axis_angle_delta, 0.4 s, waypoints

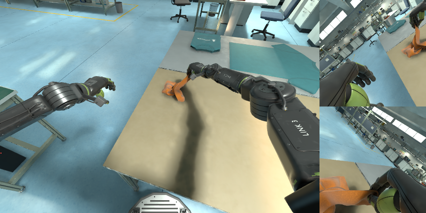R 771 -181 925, 35 13 -93, 87 32 38, 0, tips 16 48 121, 20 58 126, 4 54 124, -13 50 122, -27 53 109. L 520 224 1018, 33 -8 -94, -91 24 -34, 50, tips 15 -15 125, 21 -79 125, 4 -80 126, -13 -80 121, -27 -82 109. Base. Head 0 50. Camera 102 2 1439, 64 0 -77, 0 -100 0

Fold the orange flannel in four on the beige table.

right position: -3.1 -1.2 2.7; rotation: 0.37 -0.86 0.35 8.9; thumb: 0.4 2.7 -1.5; index: 0.0 -2.3 -1.0; middle: 0.1 -0.7 -0.3; ring: 0.0 0.0 0.0; little: 0.0 0.0 0.0
left position: 0.0 0.0 0.0; rotation: 0.99 0.10 0.14 0.1; gripper: 5.0; thumb: 0.0 0.0 0.0; index: 0.0 0.0 0.0; middle: 0.0 0.0 0.0; little: 0.0 0.0 0.0
base: 0.0 0.0 0.0
head: -0.1 0.0
